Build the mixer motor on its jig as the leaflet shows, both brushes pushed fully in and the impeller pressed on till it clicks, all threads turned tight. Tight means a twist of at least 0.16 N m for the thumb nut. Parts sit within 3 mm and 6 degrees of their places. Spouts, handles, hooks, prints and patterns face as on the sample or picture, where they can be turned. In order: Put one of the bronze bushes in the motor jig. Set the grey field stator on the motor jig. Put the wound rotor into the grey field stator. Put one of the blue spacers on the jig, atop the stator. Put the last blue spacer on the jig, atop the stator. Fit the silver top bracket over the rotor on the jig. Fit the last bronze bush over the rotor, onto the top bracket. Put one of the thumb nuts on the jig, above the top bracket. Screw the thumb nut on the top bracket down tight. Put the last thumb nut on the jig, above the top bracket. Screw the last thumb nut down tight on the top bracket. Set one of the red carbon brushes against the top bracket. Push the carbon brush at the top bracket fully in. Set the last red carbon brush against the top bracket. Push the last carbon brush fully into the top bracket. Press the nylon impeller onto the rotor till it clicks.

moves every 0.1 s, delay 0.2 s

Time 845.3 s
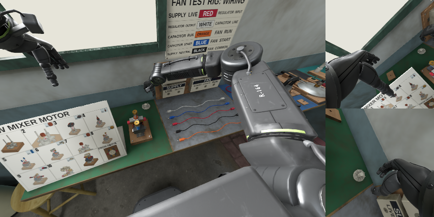C549 R479616378508600506428501570036t513515605i520565605m505563605r492533555l482533550e551547325 L424545321500600500531500405081t513510603i518411604m503410605r489410602l476412586e391505233

R483541509497496505500t500502500i500498500m500498500
R492529504498498503500t501508499i500495500m500496499r500501498l500500499
R498516501t500501500i500499500m500499500r500501500l501500500
Rm500501500r500500501
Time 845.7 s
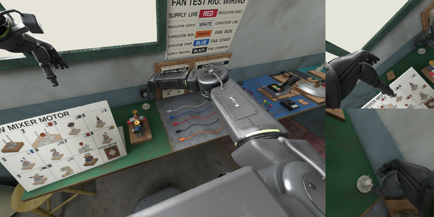C549 R471632383501600500424501565033t513517604i519563605m505561605r492533555l482533550e542562324 L424545321500600500531500405081t513510603i518411604m503410605r489410602l476412586e392505233

Ri500501500l500500501
hold
hold
R501504498
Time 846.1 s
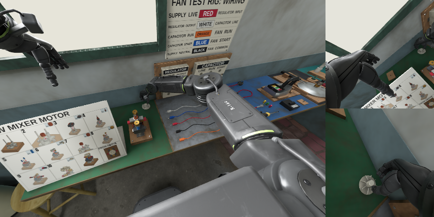C549 R470635383500600500424501565032t513517604i520562605m505561605r492534556l482533550e541564324 L424545321500600500531500405081t513510603i518411604m503410605r489410602l476412586e392505233

R500510498
R500516498
R500518498t500503500i500498500m500498500
R500516498t500505500i500495500m500496500
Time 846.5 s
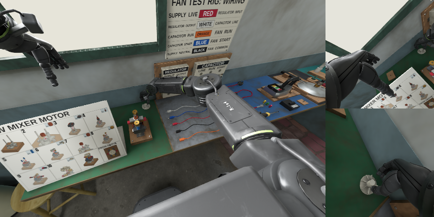C549 R470638383501600500424501565032t513517604i520562605m505562605r492534556l482533550e540565324 L424545321500600500531500405081t513510603i518411604m503410605r489410602l476412586e391505233

R500513498t500505500m500496500
R501507499t500504500i500495500m500496500
Rt500504500i500495500m500496500
Rt500504500i500495500m500496500
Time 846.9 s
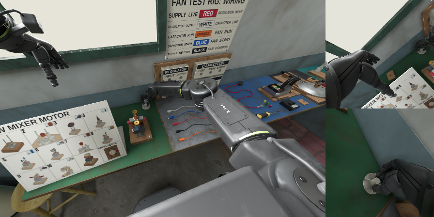C549 R470643383501600500424501565022t513522604i520557605m505557605r492534556l482533550e539569323 L424545321500600500531500405081t513510603i518411604m503410605r489410602l476412586e392505233

Rt500504500i500495500m500496500
Rt500504500i500495500m500496500
Rt500499500i500495500m500495500
Ri500499500
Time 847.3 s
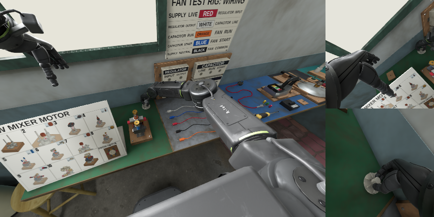C549 R470643383500600500424500565015t513525605i520552606m505552605r492534556l482533550e539569323 L424545321500600500531500405081t513510603i518411604m503410605r489410602l476412586e391505233

Rm500495500
Rm500495500
Rt500503499i500497499m500500499
Rt501510498i499494498m500498498r500500499l500500499
